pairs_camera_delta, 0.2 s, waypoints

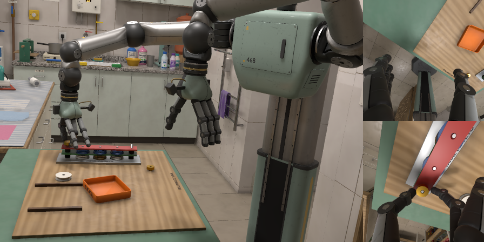R -407 68 1401, -10 97 24, 67 24 -70, 31, tips 0 -25 145, 23 102 130, 0 23 147, -23 101 130. L 20 26 992, -8 97 24, -70 -23 67, 126, tips 0 76 145, 23 -74 147, 0 -74 147, -23 -74 147. Base. Camera 527, 9 -97 -24

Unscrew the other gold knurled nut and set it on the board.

R: position x=-1 y=-1 z=-1 rotation rx=-2.3 ry=+26.7 rz=+6.6 grip=-1 thumb thumb_x=+0 thumb_y=+0 thumb_z=+0 index index_x=+0 index_y=-1 index_z=+1 middle middle_x=+0 middle_y=+0 middle_z=+0 ring ring_x=+0 ring_y=+1 ring_z=-1 | L: position x=+0 y=+0 z=+0 rotation rx=+0.0 ry=+0.0 rz=+0.1 | base forward=+0 left=+0 turn_left=+0.0
